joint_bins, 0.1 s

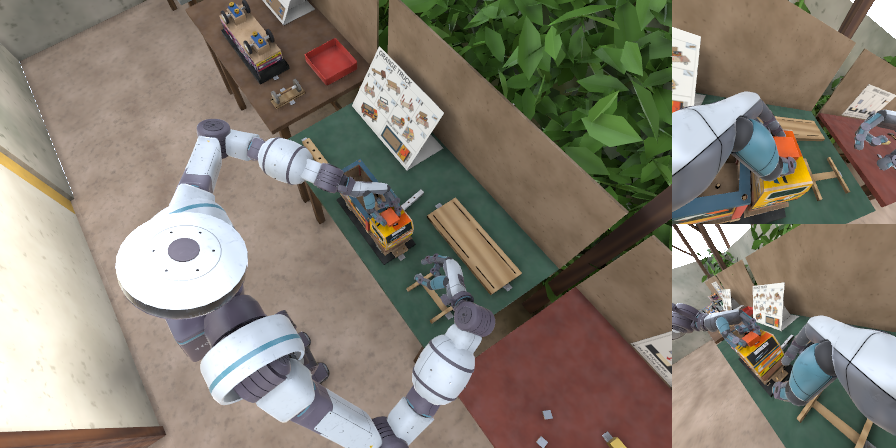R joints 31 40 -9 110 92 -77 15, 569 -173 240, -39 66 -64, 86 50 0, 20, tips 21 29 153, 23 86 155, 9 54 93. L joints 58 59 -64 124 41 -32 92, 597 49 221, 0 -80 -60, -100 -1 0, 22, tips 23 -30 153, 22 -88 155, 9 -56 78. Torso joints 543. Base. Camera 197 -449 1574, 16 39 -91, 84 -54 -9

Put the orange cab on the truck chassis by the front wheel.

128 128 128 128 128 128 128 44 128 128 128 128 128 128 128 128 128 127 128 128 127 127 129 128 15 129 128 128 128 128 128 128 128 128 128 128 128 128
